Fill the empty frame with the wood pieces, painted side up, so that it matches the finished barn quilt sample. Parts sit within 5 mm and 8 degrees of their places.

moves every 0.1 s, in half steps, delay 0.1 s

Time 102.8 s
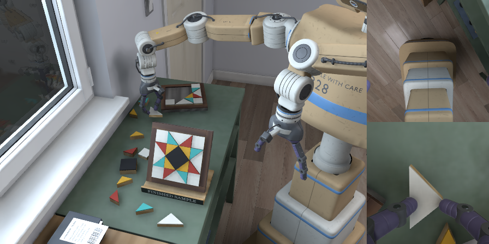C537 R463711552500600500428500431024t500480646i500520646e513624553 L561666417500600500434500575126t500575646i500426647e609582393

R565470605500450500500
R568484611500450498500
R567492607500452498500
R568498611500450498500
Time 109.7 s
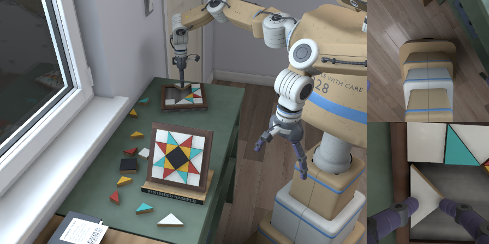C537 R495715607500600500504500400022t500482646i500520647e537616582 L561666417500600500434500575126t500575646i500426647e609582393

R505502503
R503498504
R505498503
hold
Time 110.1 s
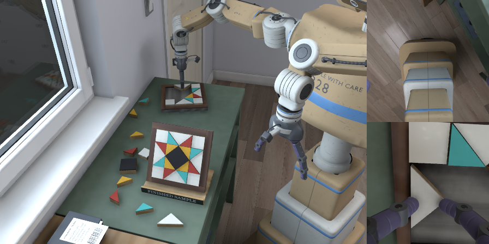C537 R495717608500600500504500400022t500482646i500520647e536617581 L561666417500600500434500575126t500575646i500426647e609582393

R504498497
hold
Rt500510497i500485494
hold
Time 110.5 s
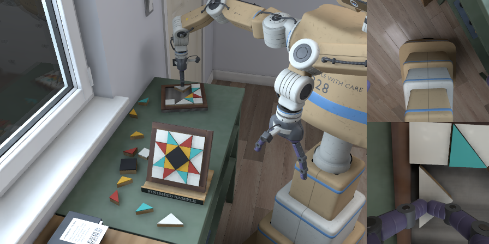C537 R495717608500600500504500400000t500493643i500505642e536617581 L561666417500600500434500575126t500575646i500426647e609582393

Rt500497504i500505505
Rt500498503i500504504
Rt500500502i500502503
Rt500504501i500498502
Rt500495500i500506501
R504486499t500481500i500518500
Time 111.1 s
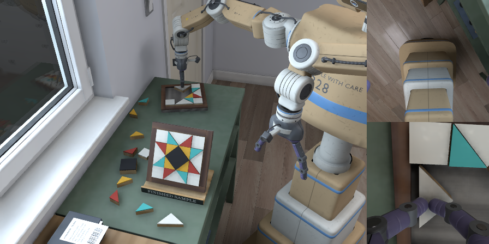C537 R495717608500600500504500400000t500493646i500508647e536617581 L561666417500600500434500575126t500575646i500426647e609582393

R504476499
R504468497
R504462497
R506468499t500499500
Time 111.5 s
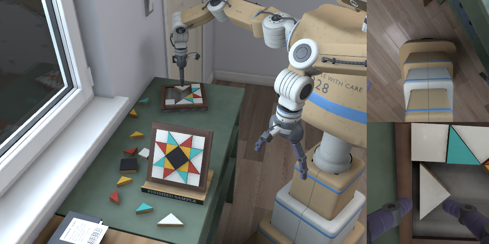C537 R495712608500600500504500400035t500474646i500525646e537616582 L561666417500600500434500575126t500575646i500426647e609582393

R504478499
R504488499
hold
hold
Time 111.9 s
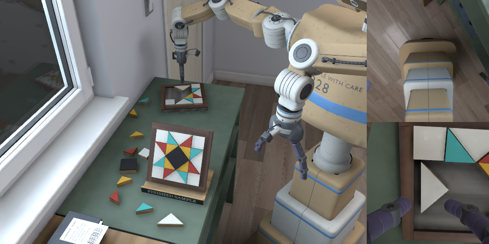C537 R495709608500600500504500400037t500473646i500526646e539614583 L561666417500600500434500575126t500575646i500426647e609582393

R505500495
R505504491500498500500
R504510489
R504516489500498500500
R505520491500498500500
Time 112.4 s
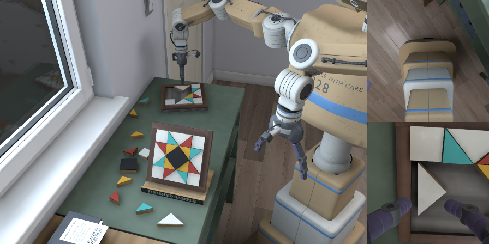C537 R495710607500600500505500400037t500473646i500526646e539614583 L561666417500600500434500575126t500575646i500426647e609582393

R503522493
R504520497
R504516497500498502500
R504510497
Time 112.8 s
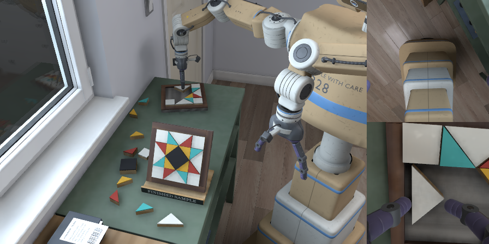C537 R495716606500600500506500400037t500473646i500526646e537616582 L561666417500600500434500575126t500575646i500426647e609582393

R504504499
hold
hold
hold
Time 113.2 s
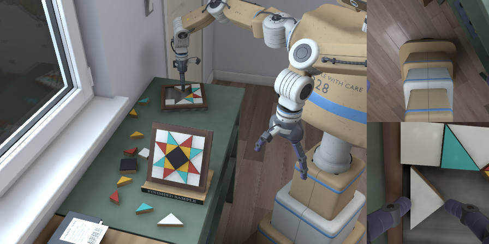C537 R495718606500600500507500400037t500473646i500526646e537617582 L561666417500600500434500575126t500575646i500426647e609582393

Rt500505500i500496500
hold
Rt500505500i500496500
hold
Rt500507498i500490497
Rt500508498i500488497
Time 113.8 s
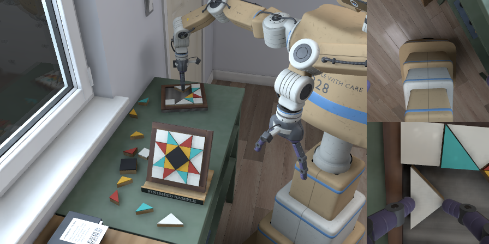C537 R495718606500600500507500400029t500478646i500523647e537617582 L561666417500600500434500575126t500575646i500426647e609582393

R504498499t500508497i500487496
Rt500507497i500488496
Rt500508497i500486496
Rt500509497i500485495
Rt500510497i500484495
R504496499500502500500t500511496i500483494
R504494499500504500500
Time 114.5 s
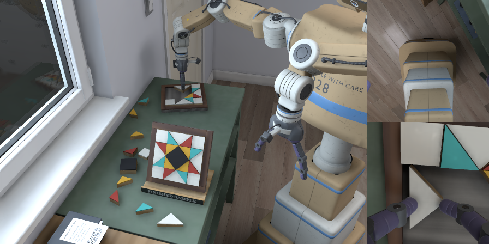C537 R495718606500600500507500400024t500480645i500520646e537617582 L561666417500600500434500575126t500575646i500426647e609582393

R502492500500504500500
hold
R502494500
R503494506
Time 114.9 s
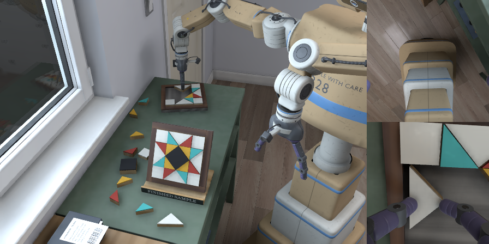C537 R495717606500600500504500400024t500480645i500520646e537616582 L561666417500600500434500575126t500575646i500426647e609582393

R504494510
R503496508
R505496505
R505498503
